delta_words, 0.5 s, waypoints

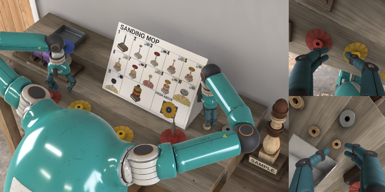R 200 1410 1238, 1 100 0, 14 -1 -99, 38, tips 0 -28 145, 12 27 147, -12 27 146. L -385 1393 1401, -3 100 -5, 97 2 -22, 42, tips 0 30 146, 12 -29 147, -12 -29 147. Base. Camera 1468, -2 72 69, 100 3 0

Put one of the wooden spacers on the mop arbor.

R right 0 tipaway 0 close 1t500500500i500500500m500500500 L left 79 down 11 away 24 tipaway 3 ccw 3 tipright 1 close 1t500500500i500499500m500500500 B500500500
